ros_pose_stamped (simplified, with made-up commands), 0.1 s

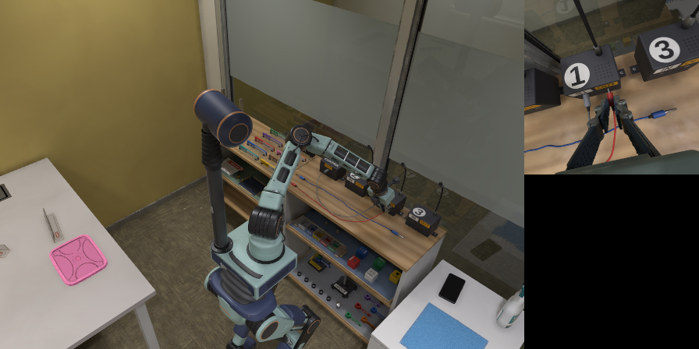R 621 -166 64, 46 -2 -89, -5 -100 0, 12. Base. Camera -691 -746 1351, 53 56 -63, 72 -69 -1
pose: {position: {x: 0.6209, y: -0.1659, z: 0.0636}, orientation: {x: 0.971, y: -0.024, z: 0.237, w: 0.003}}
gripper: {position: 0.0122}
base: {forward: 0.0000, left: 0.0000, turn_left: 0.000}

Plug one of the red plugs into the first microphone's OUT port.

pose: {position: {x: 0.6358, y: -0.1652, z: 0.0651}, orientation: {x: 0.969, y: -0.023, z: 0.246, w: 0.004}}
gripper: {position: 0.0000}
base: {forward: -0.0002, left: 0.0000, turn_left: 0.000}
